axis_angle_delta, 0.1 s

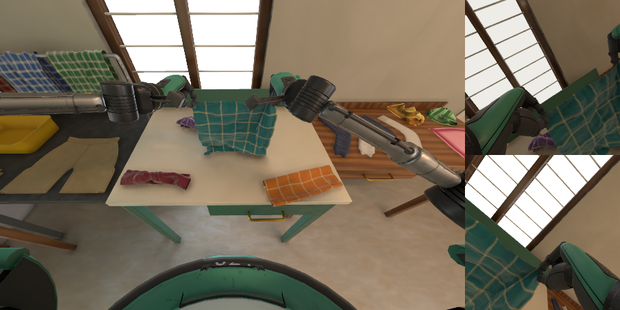R 538 -127 1124, 51 -4 -86, 86 7 50, 0, tips 12 41 124, 19 51 125, 6 45 63, -10 43 56, -22 41 51. L 533 124 1121, 45 -30 -84, -85 16 -50, 0, tips 15 -41 124, 16 -56 125, 7 -45 63, -10 -43 56, -22 -42 51. Base. Head 0 48. Camera 96 0 1393, 64 0 -77, 0 -100 0

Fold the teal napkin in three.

right position: -1.3 0.0 -1.1; thumb: 0.5 1.3 -0.5; index: 0.1 -1.2 -0.5; middle: 0.0 0.0 0.0; ring: 0.0 0.0 0.0; little: 0.1 0.0 0.1
left position: -1.3 0.0 -1.1; rotation: -0.41 -0.45 -0.79 0.2; thumb: 0.1 -1.0 -0.4; index: 0.1 0.9 -0.3; middle: 0.0 0.0 0.0; ring: 0.0 0.0 0.0; little: 0.1 0.1 0.1
base: 0.0 0.0 0.0
